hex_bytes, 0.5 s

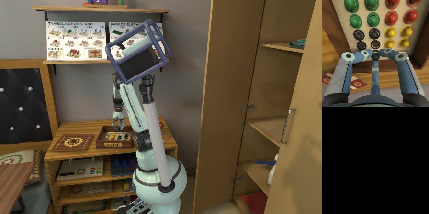R -308 777 1527, 0 100 1, -83 0 55, 17, tips 0 -16 146, 15 8 146, -15 8 146. Base. Camera 858, 0 36 93, 100 -1 0

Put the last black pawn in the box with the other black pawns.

81E80498B800800800FC4800800800800800800800800800800800800
